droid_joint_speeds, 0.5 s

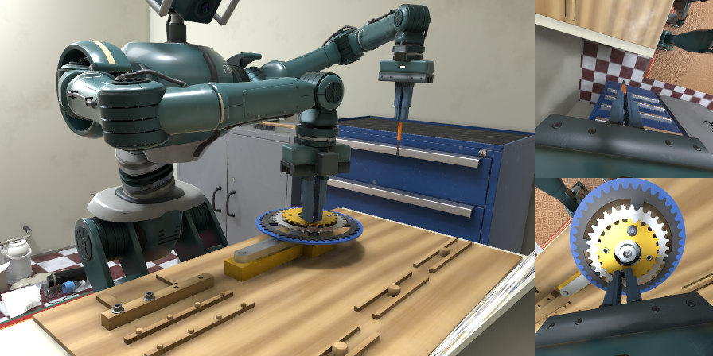R joints 87 20 -83 96 -92 96 -81, 440 -29 82, 0 0 -100, 39 92 0, 9. L joints 144 62 -127 102 115 -98 125, 408 346 233, 0 0 -100, -100 -3 0, 4. Torso joints 327. Base. Camera 875 -647 321, -64 73 -23, 75 67 4

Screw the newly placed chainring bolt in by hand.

[-0.03, 0.00, 0.04, 0.01, -0.02, 0.02, 2.23, 0.94, 0.00, 0.00, 0.00, 0.00, 0.00, 0.00, 0.00, 1.00, 0.000, 0.000, 0.000, 0.000]
